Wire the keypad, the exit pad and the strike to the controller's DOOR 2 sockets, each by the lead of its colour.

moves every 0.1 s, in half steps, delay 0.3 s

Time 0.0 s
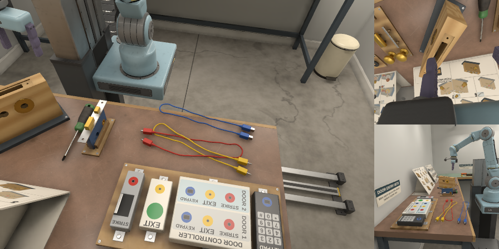C551 R399592380493600495597506477072e454518441

hold
B503500500
B509500500
B518500500
B528500500
B537500500
B545500500
B552500501
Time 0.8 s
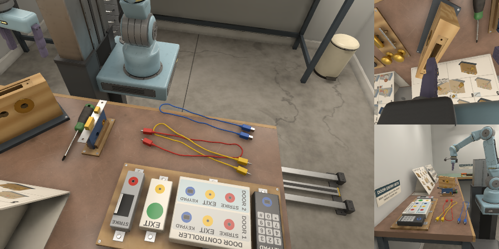C551 R404592379493600495597506477072e458518441

B557501501
B560501500
B564500500
B566500501
B567500501
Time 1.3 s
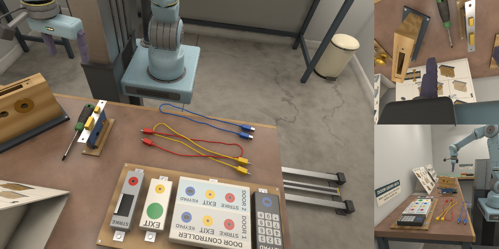C551 R431592375493600496597506477072e483518437

B565500500
B564500500
B559500500
B554500501
B549500501
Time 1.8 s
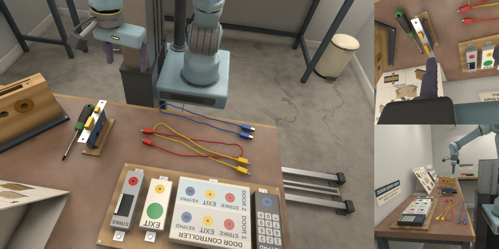C551 R467592370493600496597506477072e518518432

B543500500
B535500500
B526500500
B517500500
B508500500
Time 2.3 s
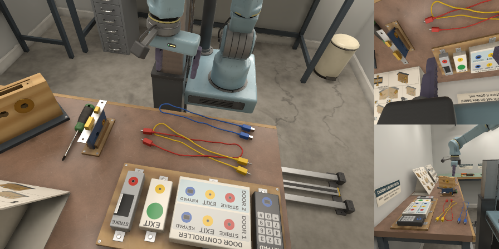C551 R494592366493600496597506477072e547518428

hold
hold
hold
hold
R515502498493486496460
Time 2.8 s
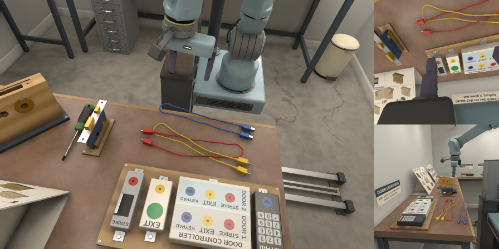C551 R501592365493600496597506477072e555518427

R530504496484474491460
R537506496480470488460
R539506494482470489460
R541506495482468489500
R540504497480468488500
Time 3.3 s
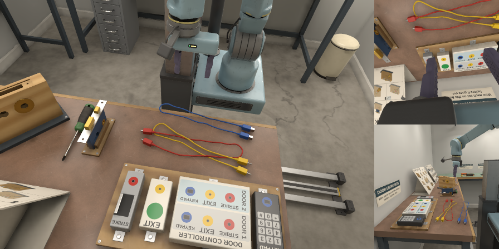C551 R505592364498599487599500489053e556517430

R541506495481470486500
R541506495481470486500
R541504495482470489500
R540504497482470489500
R542506497480468488500
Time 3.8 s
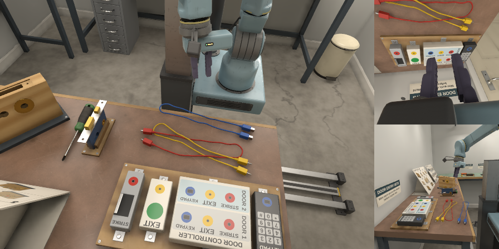C551 R516594363516595472598490520020e557517436

R540506497480468488500
R542504497482468489500
R542504497482470489500
R540504499482470489500
R540504499480468488500
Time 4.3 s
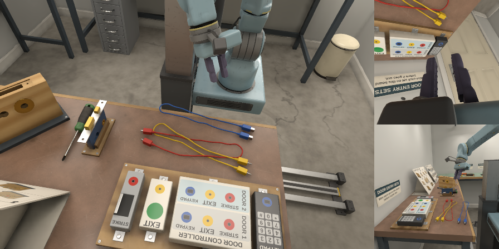C551 R527595362535586463586486549020e557517438

R542504497481468486500
R542504499483470487500
R540504499482470489500
R541504501480468488500
R537504500480468488500
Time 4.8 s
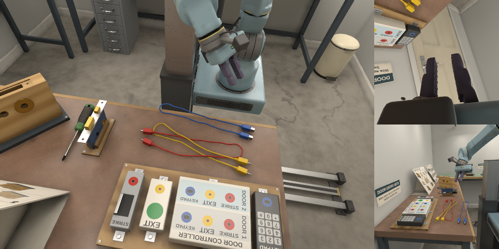C551 R539596362555575463566488574020e557517435

R533504501482470489500
R525502501484474489500
R516500500488480492500
R508500500493488496500
hold
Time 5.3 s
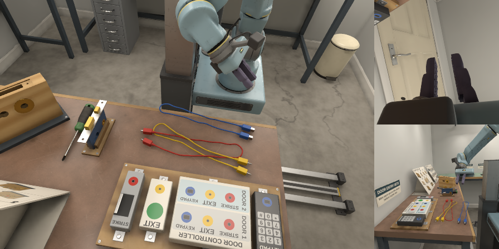C551 R549597362572562469541497591020e556518428

hold
hold
R500506500e497506503
R500516500e497516503
R500528500e499528502
R500538500e500538500
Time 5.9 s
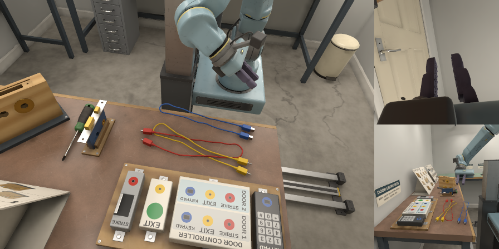C551 R550598362576559472534500594020e555518425

R500546500e499542496
R500552500e498542491
R500548500e499540496
R500540500e500540500
R500538500e500540500
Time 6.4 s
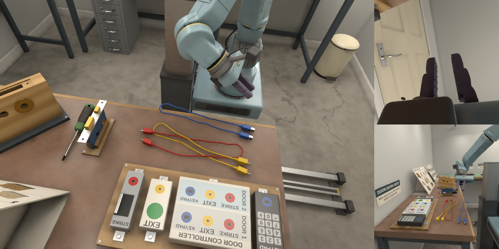C551 R550608362576559472535500594020e554526425

R500538500e499540502
R500540500e500540500
R500538500e502540501
R500540500e500540500
R500540500e500540500
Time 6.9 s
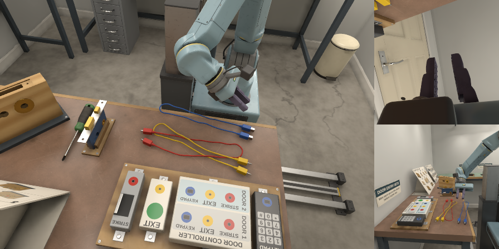C551 R550618362576559472535500594020e554537424

R500540500e500540500
R500540500e500540500
R500538500e499540502
R500538500e499540502
R500538500e499540502
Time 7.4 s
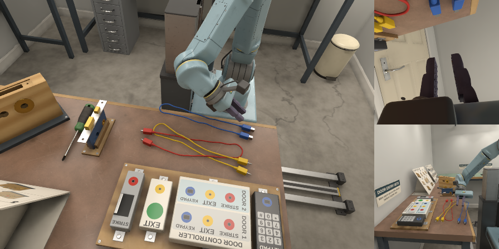C551 R550630362576559472535500594020e554548424

R500540500e500540500
R500536500e501540502
R500530500e502540509
R500518500e502528509
hold
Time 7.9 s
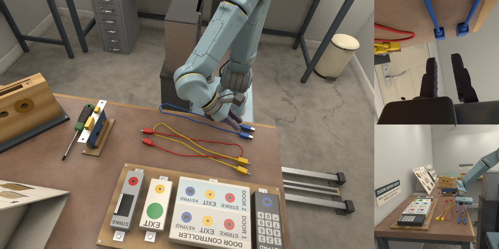C551 R550641362576559472535500594020e554559424

hold
hold
hold
hold
R509510498
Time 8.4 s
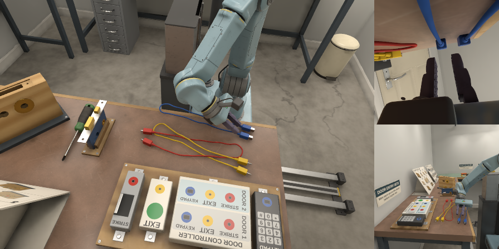C551 R550644362576559472535500594020e555565425

R518518495
R523522492
R523520492
R521516493
R516512494
R509508496
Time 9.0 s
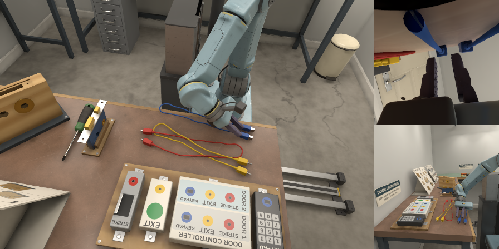C551 R553647361576559472535500594020e555565424

R502504499
hold
R500502500500500500480
hold
hold
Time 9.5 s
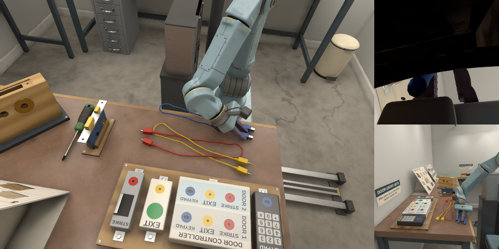C551 R557650359576559472535500594020e555565422

hold
hold
hold
hold
hold
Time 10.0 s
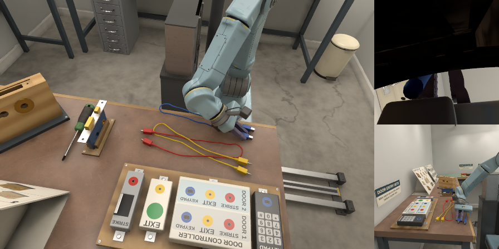C551 R557650360576558472535500594014e555566422

R491486489504500516500
R480470476508498529500
R472462467509496536500
R467464462509496536500
R464464459509496536500
R464468459509498534500
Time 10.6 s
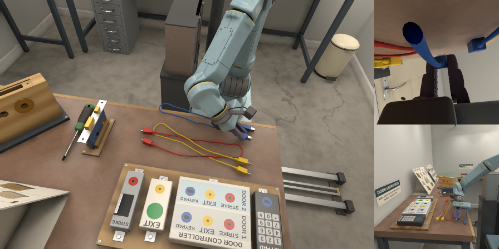C551 R554646356567570475533501594014e557565425

R462470456507498533500
R462472458507496533500
R460474456509496536500
R460474456509496536500
R459474453509496534500
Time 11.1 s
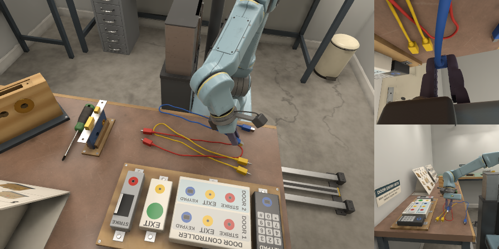C551 R544637345542589484529504596014e558565423

R459474453509498534500
R459476453509498536500
R459478453509496536500
R458480451509496534500
R457482453507496533500
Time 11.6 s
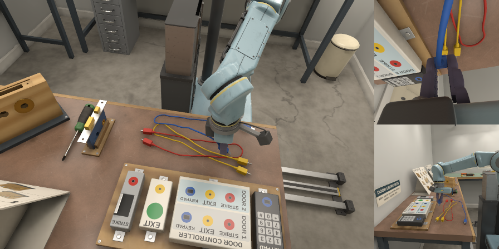C551 R533629332511599493525504597014e560568412

R458486451507496535500
R458492451509496534500
R456500450509496534500
R457510453509496536500
R467524462509496536500
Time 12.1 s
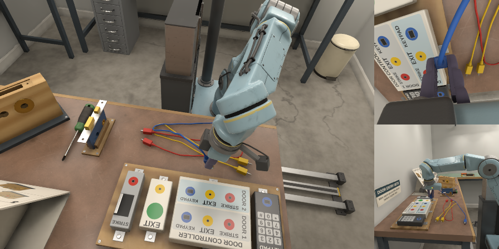C551 R522624319478598501519503598014e562575396

R474534474507496533500
R485530487506496529500
R493522496506498524500
R498510499
R498504499501500504500
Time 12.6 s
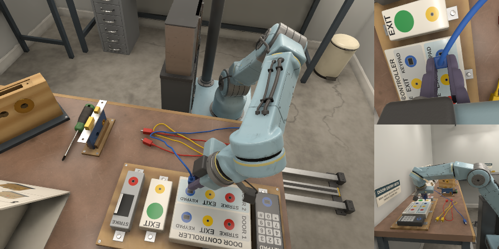C551 R512630309449586507515501599014e566584382

hold
hold
hold
R506504502
R508508502
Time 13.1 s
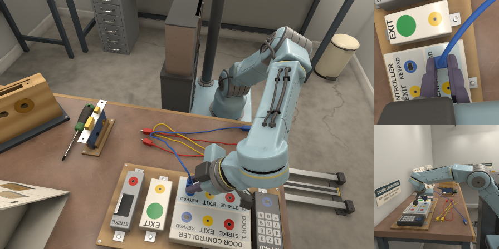C551 R512632308441581508514500599014e570585381

R506510502
R502512501
R500512500
R500512500
R500508500
hold
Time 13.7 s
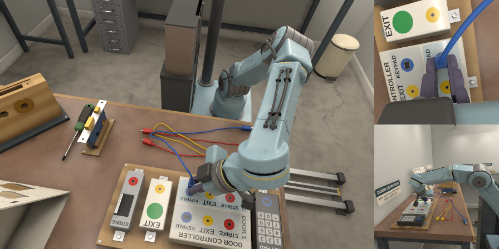C551 R513634309442581508514500599014e570585381

hold
R500508500
R500514500
R500516500
R500518500e494500500
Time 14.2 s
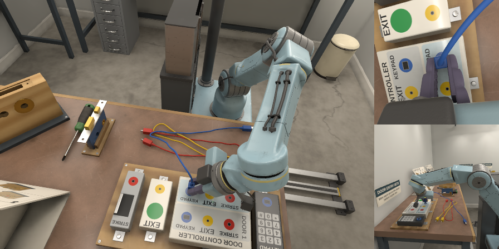C551 R513635309441581508514501599014e571585381

R500522500
R500520500
R500520500
R500518500
R500512500
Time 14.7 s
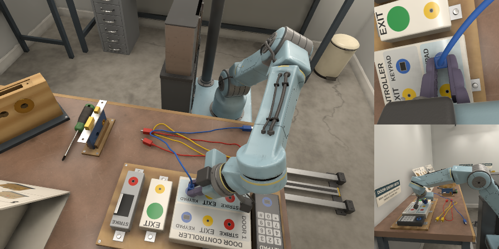C551 R513637309441580508514501599014e570585381

R500506500
R500502500
R500500500
hold
hold
R500498500500500500510
R500498500500500500506
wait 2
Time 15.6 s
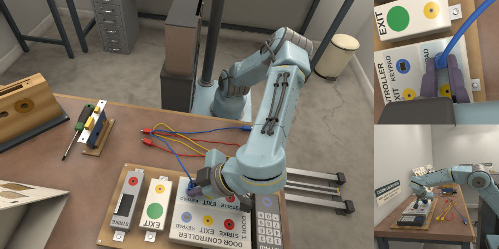C551 R513637309442581508514500599014e570585381

R502496499
R509488496
R518476495
R526462495
R532462505500500492500
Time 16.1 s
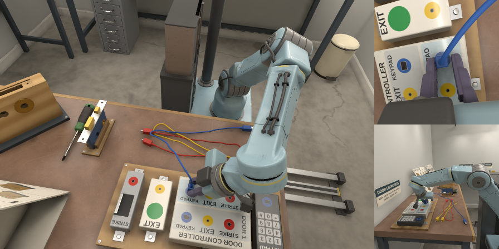C551 R513636308442581508514500599020e570585381

R535474522498498477500
R534488541497498466500
R535500553496498462500
R534508555496498463500
R533510559496498462500
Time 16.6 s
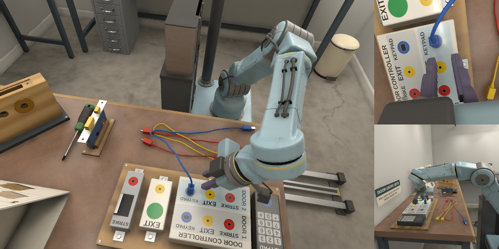C551 R522629311451587507513500599020e571583384

R531510559498498462500
R532512557498498464500
R532512557498498464500
R531512559498496462500
R531512559496496462500
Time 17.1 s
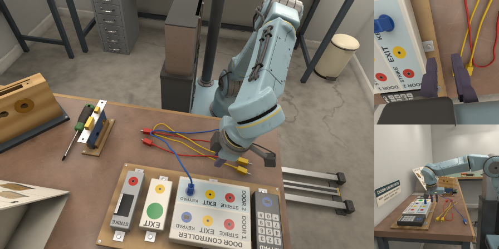C551 R530631327484599503511498599020e565573400

R532514557496498463500
R530514556498498464500
R530514556498498462500
R531516559498498462500
R532516557498498464500
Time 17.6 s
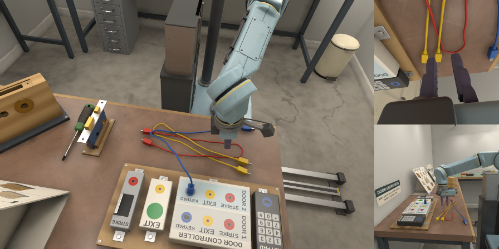C551 R539634342519598500508499600020e561567415

R531516554498496464500
R530516556496496462500
R529518552498498462500
R529518545498498464500
R524518534497498466500
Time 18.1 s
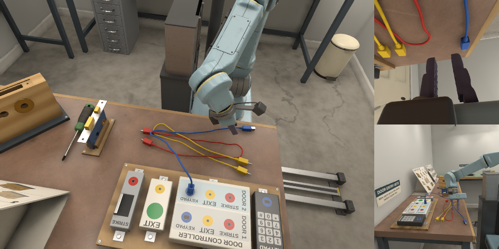C551 R547639358552586499505499600020e558565425

R517516519498498470500
R510512509500498479500
hold
hold
hold
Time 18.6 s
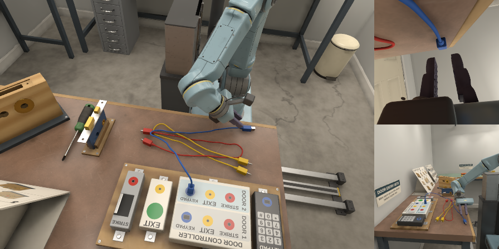C551 R554643367575566498503500600020e556565424

R511510499500502500500
R521520498
R523524498500502500500
R523522498
R521516500
R517512499
